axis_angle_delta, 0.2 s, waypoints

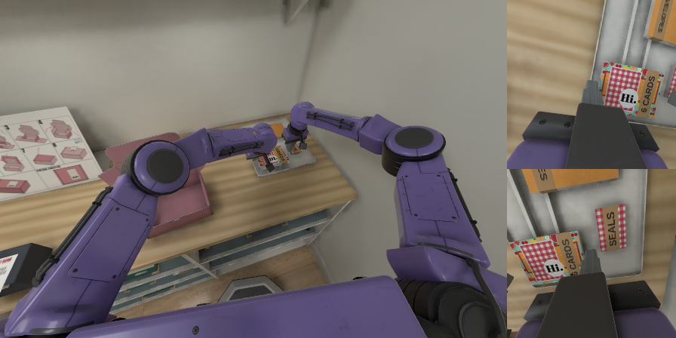R 666 -254 878, 17 3 -99, 18 -98 0, 0. L 625 -82 884, 43 8 -90, 18 -98 0, 0. Base. Head -8 52. Camera 126 -11 1447, 61 -8 -79, -14 -99 0

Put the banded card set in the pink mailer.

right position: -0.1 0.6 -2.1; rotation: 0.24 -0.64 0.73 0.9; gripper: 0.0
left position: 1.1 -0.5 -2.6; rotation: 0.25 -0.53 0.81 0.2; gripper: 0.0
base: 0.0 0.0 -0.1
